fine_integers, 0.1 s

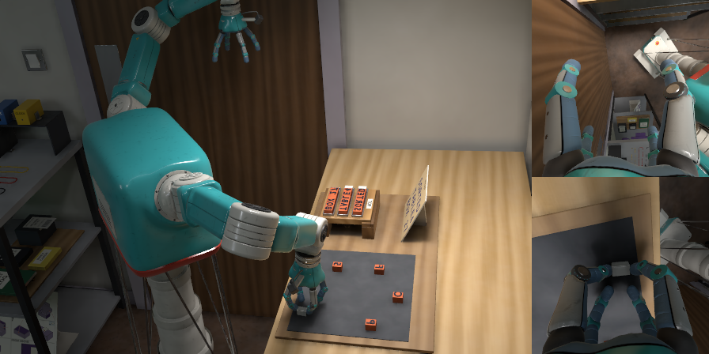R 224 -429 30, -12 3 -99, 10 99 2, 32, tips 0 -23 123, 26 0 123, 0 22 123, -23 0 123. L 419 301 419, 0 0 -100, 0 -100 0, 126, tips 0 73 123, 73 0 123, 0 -73 123, -73 0 123. Base. Camera -295 -1533 1092, 33 80 -50, 89 -44 -11
22421,-42863,2965,-1558,-30164,-391,3216,0,-2321,12318,2589,0,12300,0,2235,12276,-2286,0,12252,41924,30120,41889,31410,11,-21,12610,0,7272,12312,7280,0,12308,0,-7278,12309,-7279,0,12309,0,0,0

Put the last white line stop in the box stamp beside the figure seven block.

22425,-42863,2974,-1562,-30166,-393,1213,0,-1415,11936,1266,0,11825,0,1076,11809,-1122,0,11786,41931,30119,41883,31410,10,-13,12610,0,7273,12312,7281,0,12308,0,-7278,12309,-7280,0,12308,16,-1,0
